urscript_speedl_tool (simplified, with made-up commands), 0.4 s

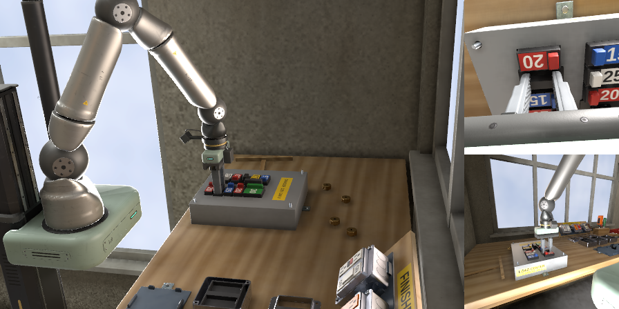R -80 626 1392, 1 100 0, 26 0 97, 27. Camera 703, -3 36 93, 100 7 0

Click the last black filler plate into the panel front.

speedl(in_tool([0.001, 0.000, 0.000, 0.00, 0.01, 0.01]), a=5)
rq_move(158)
